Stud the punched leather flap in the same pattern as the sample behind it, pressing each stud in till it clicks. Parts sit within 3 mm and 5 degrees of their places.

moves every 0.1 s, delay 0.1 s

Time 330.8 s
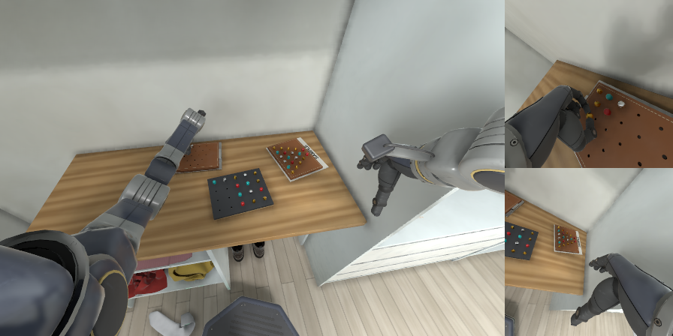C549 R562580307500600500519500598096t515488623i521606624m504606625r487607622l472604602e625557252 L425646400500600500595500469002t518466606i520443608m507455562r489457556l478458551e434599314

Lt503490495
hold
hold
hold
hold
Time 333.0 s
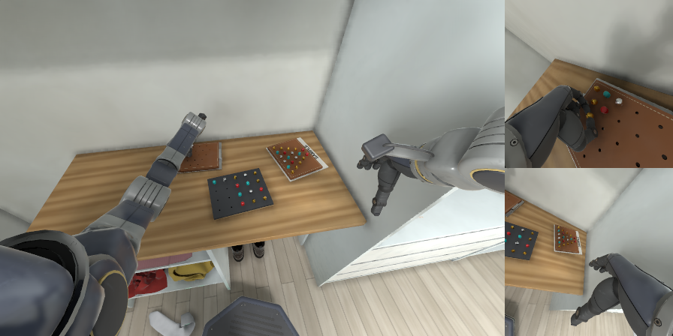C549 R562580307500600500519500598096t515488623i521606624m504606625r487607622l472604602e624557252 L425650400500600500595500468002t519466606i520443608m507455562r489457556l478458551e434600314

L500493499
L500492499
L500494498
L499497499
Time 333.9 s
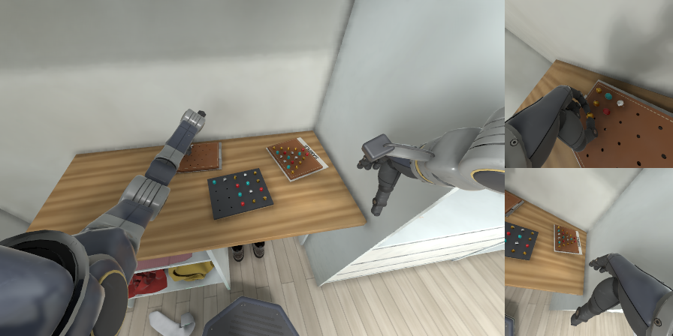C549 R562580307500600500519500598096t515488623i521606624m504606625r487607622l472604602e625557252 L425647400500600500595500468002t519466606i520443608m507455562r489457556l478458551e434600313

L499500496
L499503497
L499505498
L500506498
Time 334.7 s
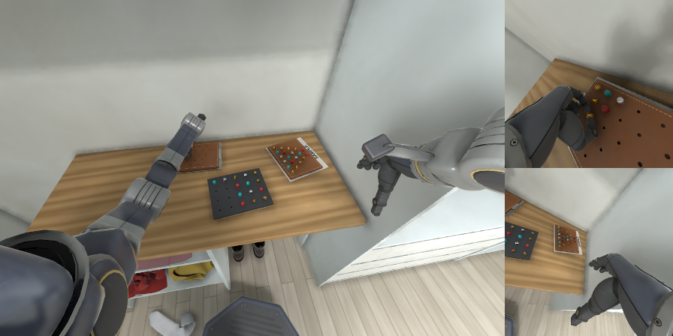C549 R562580307500600500519500598096t515488623i521606624m504606625r487607622l472604602e625557252 L425650399500600500595500468002t519466606i521443608m507455562r489457556l478458551e434601313

hold
hold
Lt501493497i500509494
Lt500498499i500503498
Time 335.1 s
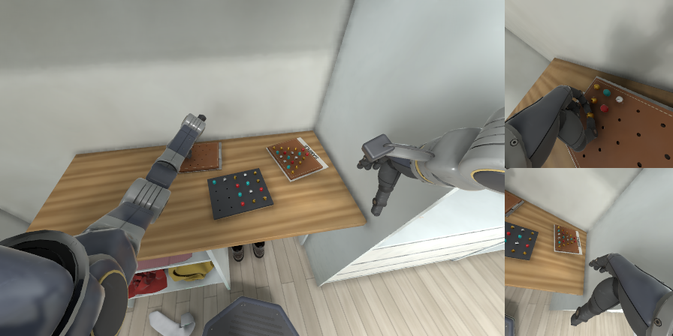C549 R562580307500600500519500598096t515488623i521606624m504606625r487607622l472604602e625557251 L425651399500600500595500468002t519466606i521443608m507455562r489457556l478458551e434601312

Lt500501500i500499500
Lt500502500i501498500
Lt500502500i500498500
hold
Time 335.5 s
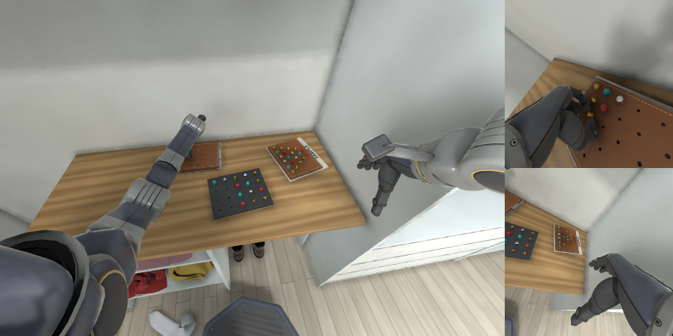C549 R562580307500600500519500598096t515488623i521606624m504606625r487607622l472604602e625557252 L425651399500600500595500468005t520468606i521441608m507455562r489457556l478458551e434602312

L500498500
L500494500t499499500i499498500m500501505r500502504l501502503e497495503
L500490499t498496500i498504500m499502512r501503510l501503509
L500489500t498495500
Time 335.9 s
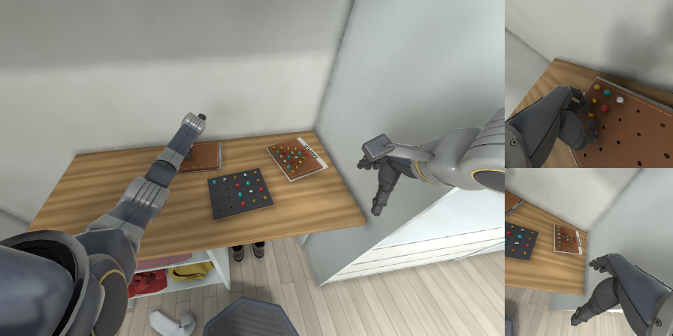C549 R562580307500600500519500598096t515488623i521606624m504606625r487607622l472604602e625557252 L425649399500600500595500468004t519467606i520440608m506456568r490459561l479460555e433600313

L502492501t499495500i499505500
Li500505500l500500501
Li501505500
Lt500498500
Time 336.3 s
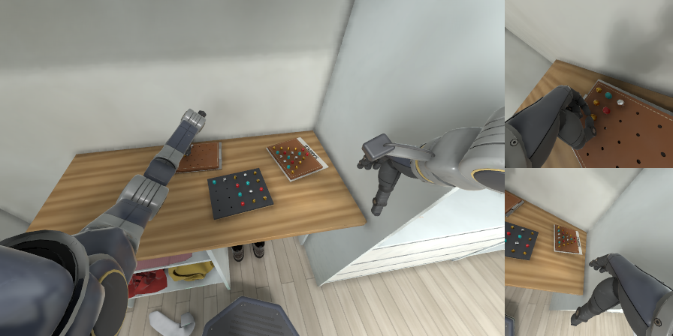C549 R562580307500600500519500598096t515488623i521606624m504606625r487607622l472604602e625557252 L425647400500600500595500468000t518462606i519446608m506457574r490460566l479461560e433599313

L500500499t500498500
L500501499t500496500
L500503499t500496500
L500506498500500501500t500497497i500505497
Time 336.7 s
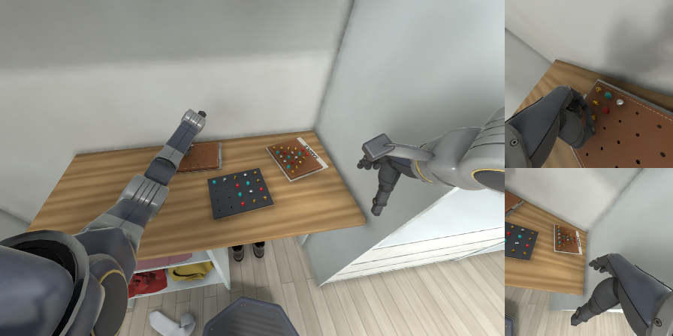C549 R562580307500600500519500598096t515488623i521606624m504606625r487607622l472604602e625557252 L426647400500600500595500468000t518460607i520448608m506457574r490460566l479461560e433600314

L500510497t500499498i500504498m500500497r500500497l501500498
L500515496t501497498i501505498
L500519495
L500523495l500499499
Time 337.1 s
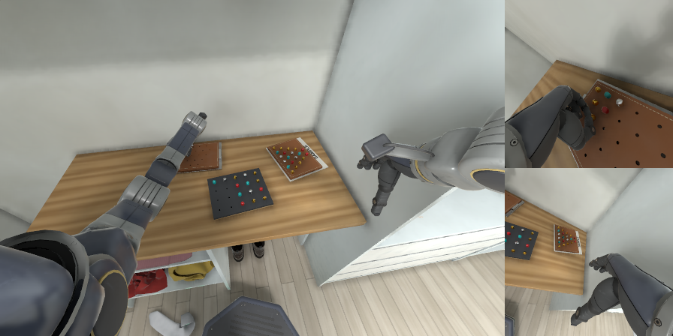C549 R562580308500600500519500598096t515488623i521606624m504606625r487607622l472604602e624557253 L425649401499600502595502468000t518461605i520449605m506457571r491460563l479461558e433600314

L500526494
L500527494
hold
hold
L500516496t500497501i500502502r499499501
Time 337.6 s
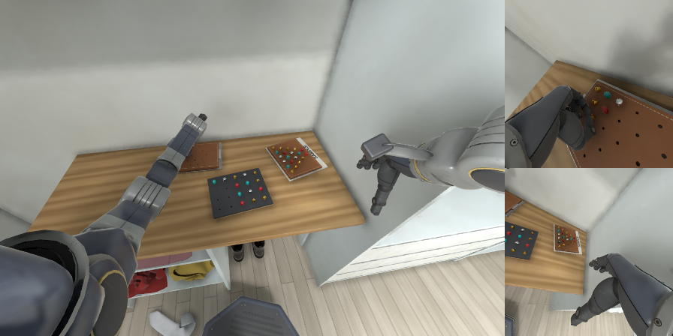C548 R562580308499600501519500598096t515488623i521606624m504606625r487607622l472604602e624557254 L425649402498600503595503468000t518461603i520449604m506457571r491460563l479460557e433601315

L500506497t500502503i499495504m500500501r499500502l500501501
L500498498t499508503i498488504m500500503r500500502l500500502
L501491498t500511503i498486503r500500502l500500502
L502483497500502500500i498486503l500500501
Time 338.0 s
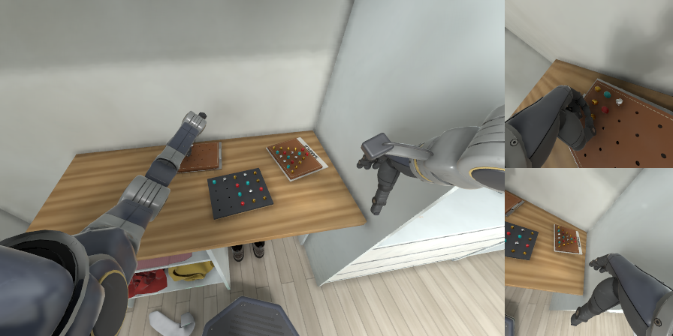C549 R562580308500600500519500598096t515488623i521606624m504606625r487607622l472604602e625557252 L426648400500600500595500468001t517466606i519442607m506457573r490460565l479461559e434600313

L504477495500504500500t500504500i498494501r500500501
L508478492500508500500i499499500
L513480490500512500500
L517484488500515500500
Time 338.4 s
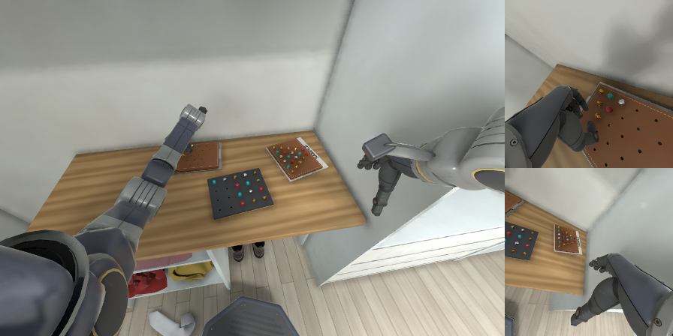C549 R562580307500600500519500598096t515488623i521606624m504606625r487607622l472604602e625556252 L428639398500600500591501460012t518472607i517433608m506457574r490460566l478461559e430602311

L519486486500516500500e490509489
L520489485499517500500
L520492484499518500500
L521494485500518499500
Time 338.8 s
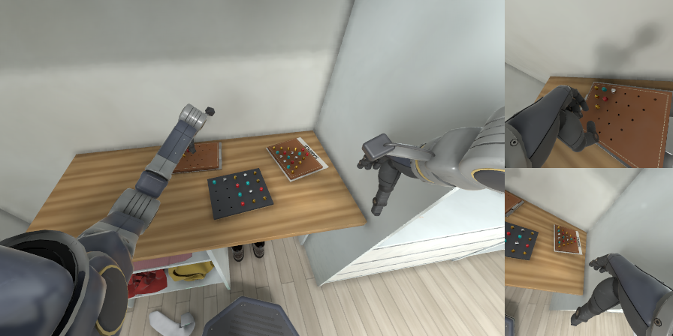C549 R562580307500600500519500598096t515488623i521606624m504606625r487607622l472604602e625557252 L436634392499600500580501441011t517472607i517434608m506457574r490460566l478461559e427606307

L520495485500518499500
L520496485500518500500
L520498486500518500500
L520499486500517500500
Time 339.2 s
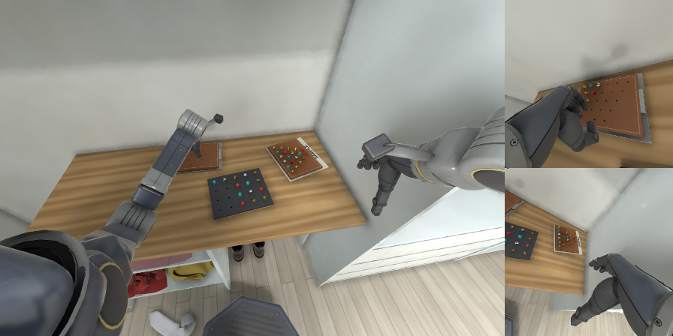C549 R562580307500600500519500598096t515488623i521606624m504606625r487607622l472604602e625557252 L445632386499600500561501420011t517472607i517434608m506457574r490460566l478461559e425611301

L520500485500517500500
L520501485500518500500
L520502485500518499500e496506490
L520504485500518499500
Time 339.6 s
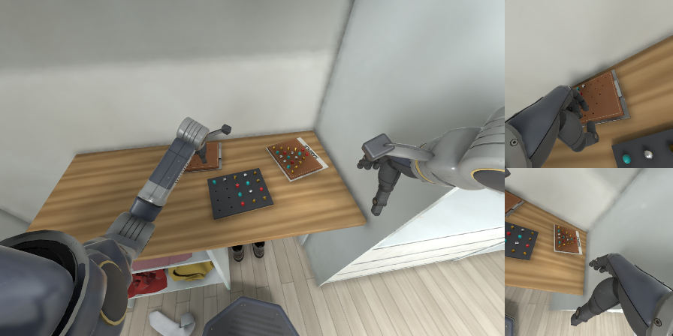C549 R562580307500600500519500598096t515488623i521606624m504606625r487607622l472604602e625557252 L454632379499600501537501407011t517472607i517434608m506457574r490460566l478461559e424615295

L520505485500518500500
L520507486500517500500
L520508486499517500500
L519511486499517500500
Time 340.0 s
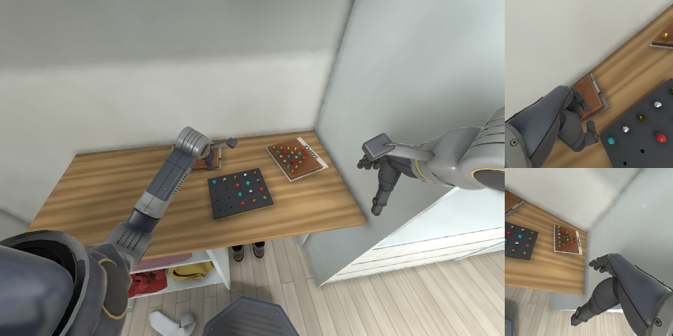C549 R562580307500600500519500598096t515488623i521606624m504606625r487607622l472604602e625557252 L463634373500600501510501400011t517472607i517434608m506457574r490460566l478461559e423618290

L517514487500516499500
L515517489500513499500
L511518491500510500500e500506488
L507517494500506500500e500504491
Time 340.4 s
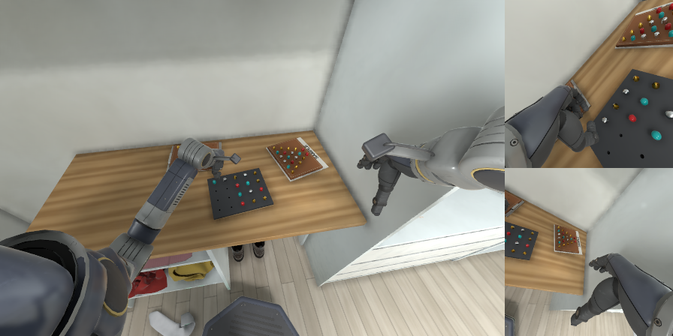C549 R562580307500600500519500598096t515488623i521606624m504606625r487607622l472604602e624557252 L471640368500600500486500401011t517472607i517434608m506457574r490460566l478461559e424622285

L502513497500503500500
L500507498
hold
hold
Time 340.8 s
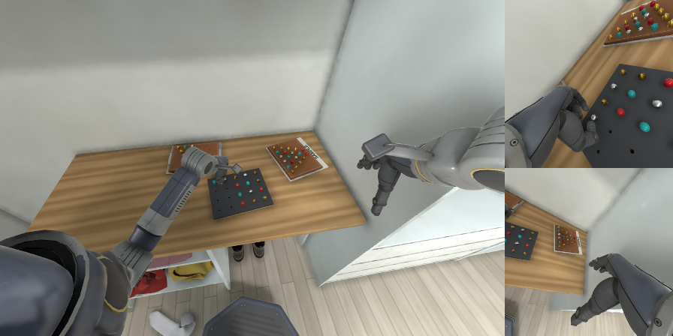C549 R562580307500600500519500598096t515488623i521606624m504606625r487607622l472604602e625557252 L473646366500600500479500402011t517472607i517434608m506457574r490460566l478461559e424624281

hold
hold
L500508501
L499515501t500496500i500504500
L500514500t500495500i501505500
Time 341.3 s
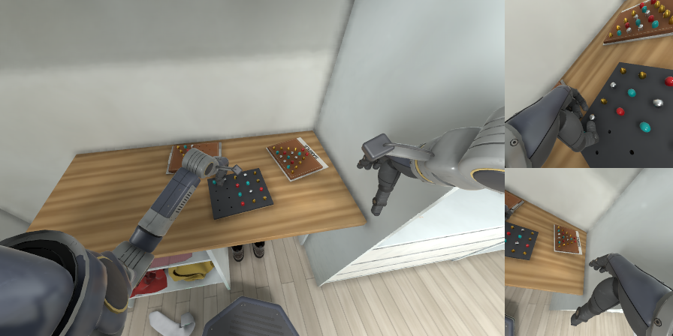C549 R562580307500600500519500598096t515488623i521606624m504606625r487607622l472604602e624557252 L473650366500600500480500402010t517471607i517435608m506457574r490460566l478461559e425624280

L500508500i501505500
L499503499i501505500
Lt500499500i500505500
Lt500499500i500505500
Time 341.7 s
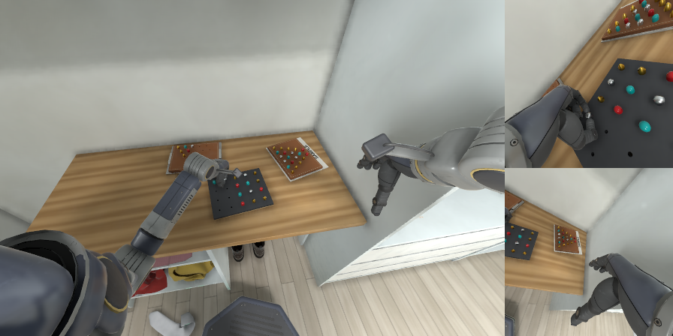C549 R562580307500600500519500598096t515488623i521606624m504606625r487607622l472604602e624557252 L473652367500600500480500402003t518467607i518441608m506457574r490460566l478461559e425625279

L500501499t500501499i500501499
L500497499t501496497i501504497m500499498r500500498l501500499
L499492499t501492495i501507496m500500497r500500497l501500497
L498485501500499500500t501491496i501508496m500500497r500500497
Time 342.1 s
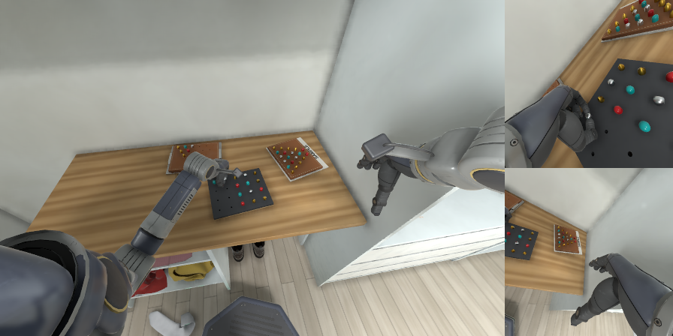C549 R562580307500600500519500598096t515488623i521606624m504606625r487607622l472604602e625557252 L473651367500600500480500402002t518466605i519442607m506456573r490460565l479461559e425625280

L497481503500498500500t501491496i502510496m500500497r500500497l501500497
L493477509500494500500m500500497r500500497
L488475516501491500500t501490495m500500497r500500497l500500498
L483477523501488500500t501490495m500500497r500500497l500500498e494483525
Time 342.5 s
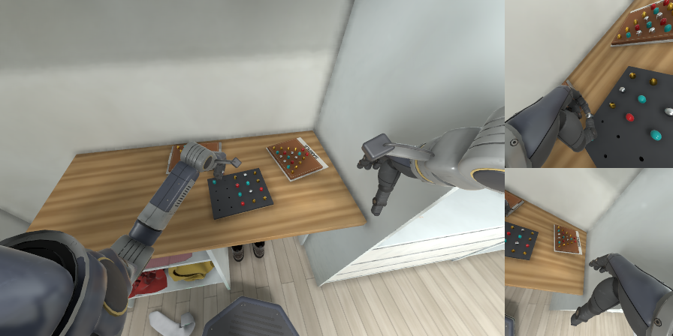C549 R562580307500600500519500598096t515488623i521606624m504606625r487607622l472604602e624557252 L470642370500600500486500401001t518466606i519443608m506457569r490460561l479461555e424622285

L479481528500485500500
L478485531500483500500m500500497r500499497l500499498
L478489531500483500500
L478492530500483500500
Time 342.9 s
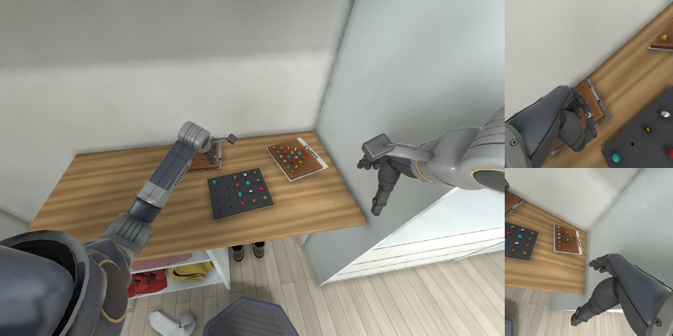C549 R562580307500600500519500598096t515488623i521606624m504606625r487607622l472604602e625557252 L461634385500600500513500401001t518466606i519443608m506457565r490459557l479460552e423613298

L477495530501483500500i501510494m500499498r499499499l500499499
L477498530501483500500
L478500531501483500500
L478503531501484500500m500499499r500498499l500499499
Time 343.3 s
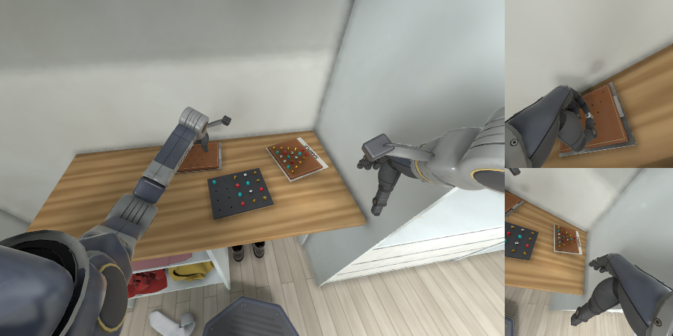C549 R562580307500600500519500598096t515488623i521606624m504606625r487607622l472604602e625557252 L451633399500600500539500408001t518466606i518443608m506456563r490459557l478459552e427605307

L478506530501484500500
L479510528501484500500
L481515526501486501500
L485518519500489501500
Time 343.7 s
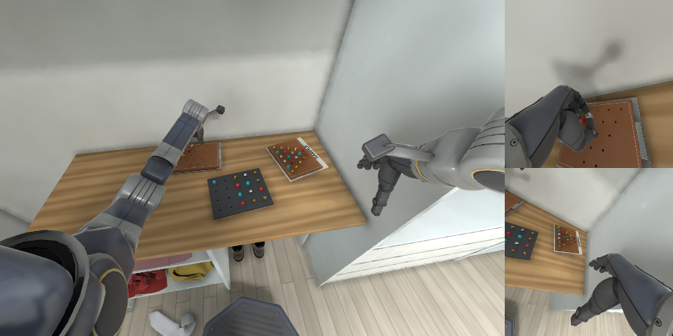C549 R562580307500600500519500598096t515488623i521606624m504606625r487607622l472604602e625557252 L442638412500600500559500419002t518466606i518443608m506455562r490457556l478458551e433596316

L490519512501492500500
L494517506501496500500
L497512502
L499505500
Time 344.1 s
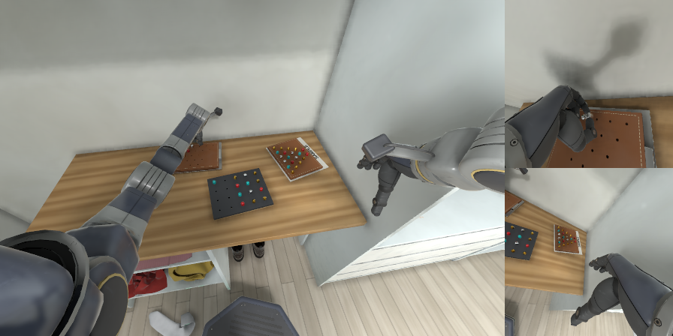C549 R562580307500600500519500598096t515488623i521606624m504606625r487607622l472604602e624557251 L439646416500600500565500424002t518466606i518443608m506455562r490457556l478458551e438593318

hold
L500500498
hold
hold
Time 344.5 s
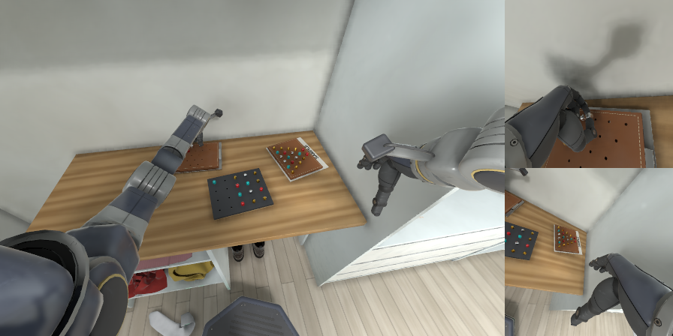C549 R562580307500600500519500598096t515488623i521606624m504606625r487607622l472604602e625557252 L439646417500600500565500424002t518466606i518443608m506455562r490457556l478458551e438593318

hold
L499503498
L499507497
L500507497
L500505498
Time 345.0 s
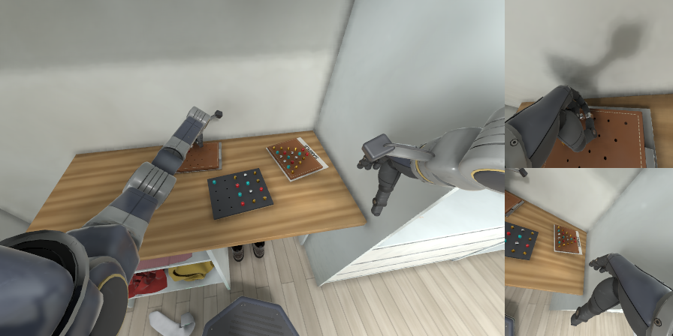C549 R562580307500600500519500598096t515488623i521606624m504606625r487607622l472604602e625557252 L439649416500600500565500424002t518466606i518443608m506455562r490457556l478458551e438594318

L500505499
L500504499
hold
hold
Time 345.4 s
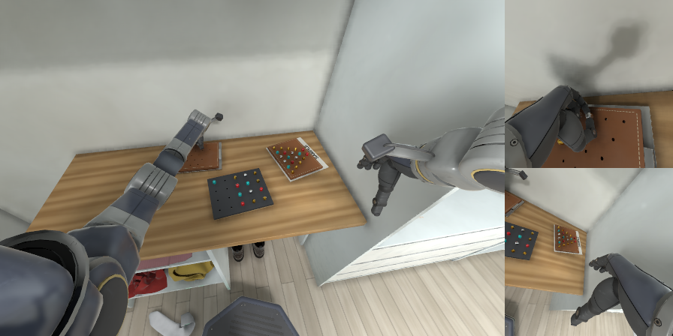C549 R562580307500600500519500598096t515488623i521606624m504606625r487607622l472604602e625557252 L439651416500600500565500424002t518466606i518443607m506455562r490457556l478458551e439594318

Lt501493497i502508496
Lt500497499i500503499
Lt500501500i500499500
Lt500502500i499498500
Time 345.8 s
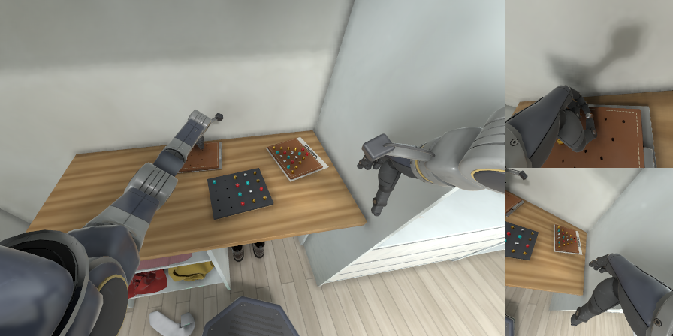C549 R562580307500600500519500598096t515488623i521606624m504606625r487607622l472604602e625557252 L439651416500600500565500424002t518466606i519443608m506455562r490457556l478458551e439594318

Lt500502500
hold
Li500499500
L499495498
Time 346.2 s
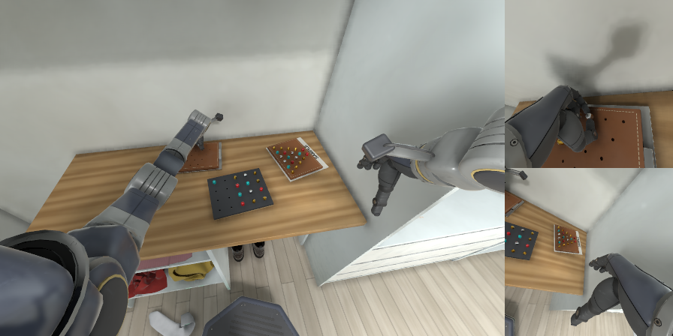C549 R562580307500600500519500598096t515488623i521606624m504606625r487607622l472604602e625557252 L439651416500600500565500424005t518468606i518441608m506455562r490457556l478458551e439594318

L500490498t500496500i501504500m500502512r500503510l501503509
L501490498t500495500
L501492498i500505500
Lt500497500i500505500
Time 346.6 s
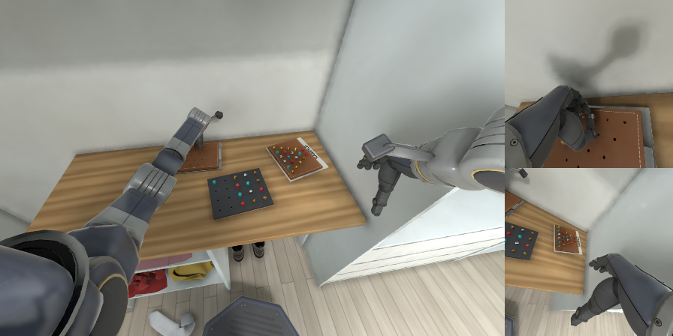C549 R562580307500600500519500598096t515488623i521606624m504606625r487607622l472604602e625557252 L439647416500600500565500424000t518465606i519444608m506457573r490460565l479461559e438594318

Li500505500r500500501
Lt500498500
L500500499t500497500
L500502499t500496500
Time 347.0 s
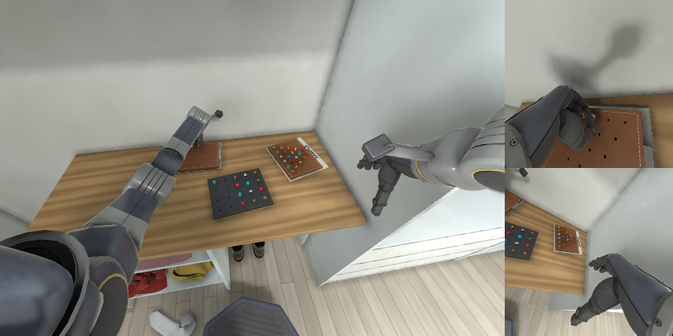C549 R562580307500600500519500598096t515488623i521606624m504606625r487607622l472604602e625557252 L439647416500600500565500424000t518462607i519448608m506457574r490460566l479461560e438594318

L500503498t500495500
L499506497t500497498i501504497
L499511496i501503498m500500498r500500497l500500498
L498516496t502487491i503514491m500500497
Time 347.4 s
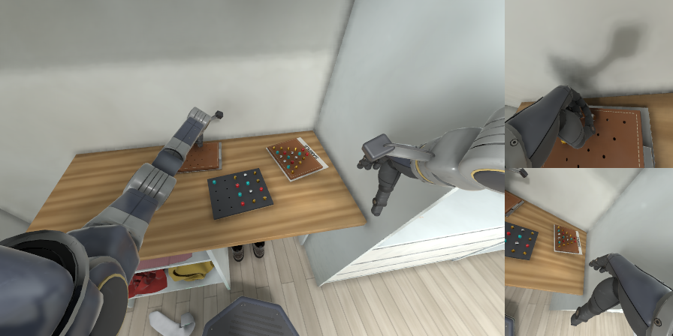C549 R562580307500600500519500598096t515488623i521606624m504606625r487607622l472604602e624557252 L439648416500600501565501424000t517460606i519449607m506457574r490460566l479461560e438595318

L498521495t504476482i505522482m500500497r500500497l501500497
L498526493498499500500t506471476i507526476m500500497r500500497
L498529493m500500497r500500497l501499498
L498530493i507527478m500500497r500500497l500500498
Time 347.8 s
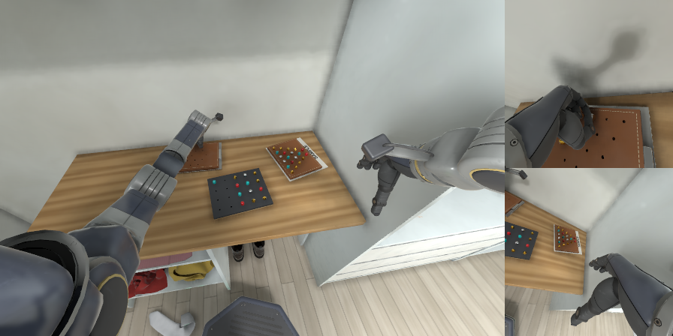C548 R562580308499600501519499598096t515488623i521606624m504606625r487607622l472604602e624557253 L439649418500600503565503424000t517459604i520449605m506457570r490460562l479461557e438595319

L497529493t506472479m500500497r500500497l500500498
Lm500500497l500500498
Lm500500497r500499498l500499498
L497527494t505474480i506527481e500501498
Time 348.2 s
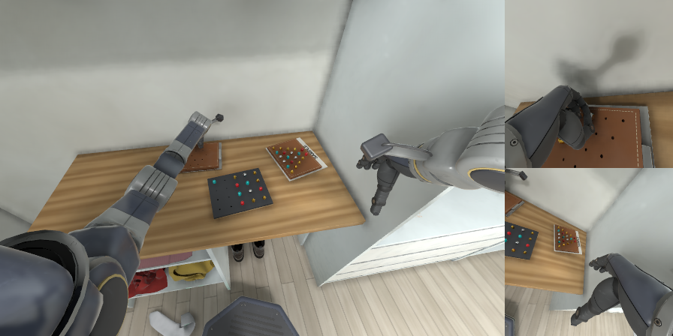C548 R562580308499600501519499598096t515488623i521606624m504606625r487607622l472604602e624557254 L439650418499600504565504424000t517458603i520447604m506457566r490460559l479460554e438596319

L497517496t504481488i504520488m500500501r500500501l501500500
L498506498t501499499i500503499m500500502r500500504l501501504
L499498499t500512503i498489503m500500506l500501503
L500490499t500513503i498486503r499499505
